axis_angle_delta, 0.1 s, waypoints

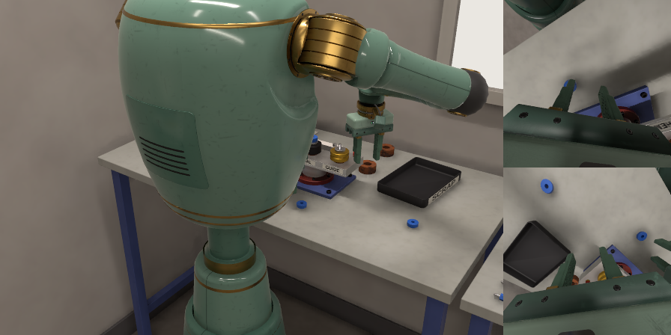R 394 -149 146, 0 0 -100, -82 58 0, 44. L 287 21 57, 0 0 -100, 64 77 0, 44. Base. Camera -816 -721 798, 70 55 -46, 61 -79 -3

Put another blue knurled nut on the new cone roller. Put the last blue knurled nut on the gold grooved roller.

right position: -1.2 -6.3 -4.3; rotation: -0.02 0.01 1.00 27.2
left position: -0.3 -4.0 -1.9; rotation: -0.03 -0.06 1.00 9.7
base: 0.0 0.0 0.0
